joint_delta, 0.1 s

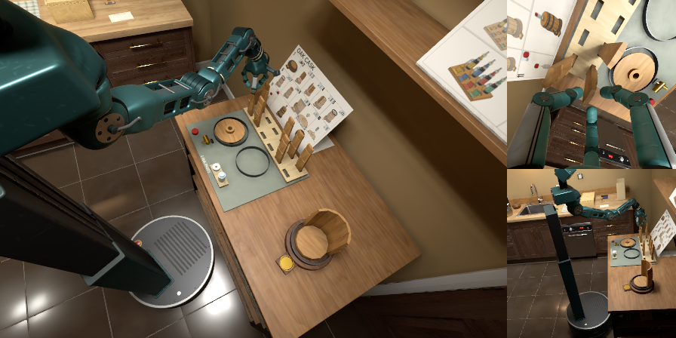R joints -12 55 51 -21 -73 -147, 694 94 191, -1 0 -100, -94 35 0, 31, tips 0 -24 153, 21 12 153, -21 12 152. Torso joints 812. Base. Camera 34 -405 925, 43 26 -86, 68 -72 12

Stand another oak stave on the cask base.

R501492505500505504501i500500500m500500500 B500500500
